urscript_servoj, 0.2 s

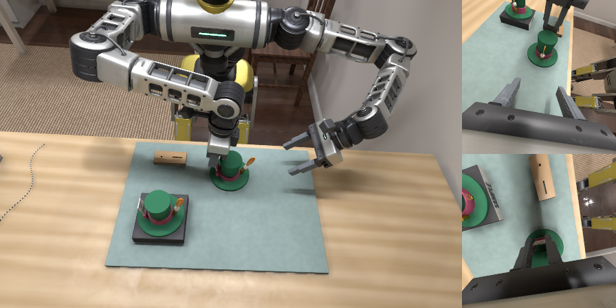R joints 104 4 -99 89 -77 90 172, 399 27 937, 0 -13 -99, -100 1 0, 25. L joints 69 81 -73 112 -52 63 -66, 386 232 941, 8 -74 -67, -100 -10 -1, 73. Torso joints 355. Base. Camera 845 50 1567, -59 3 -81, -4 100 7
servoj([1.8117, 0.0777, -1.7318, 1.5453, -1.3448, 1.5723, 3.0095]) # right
rq_move(197) # right
servoj([1.2110, 1.4207, -1.2711, 1.9548, -0.8993, 1.0929, -1.1493]) # left
rq_move(87) # left
set_torso([0.355])
set_base([0.000, 0.000, 0.0000])

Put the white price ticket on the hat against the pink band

servoj([1.8098, 0.0777, -1.7329, 1.5458, -1.3465, 1.5713, 3.0099]) # right
rq_move(255) # right
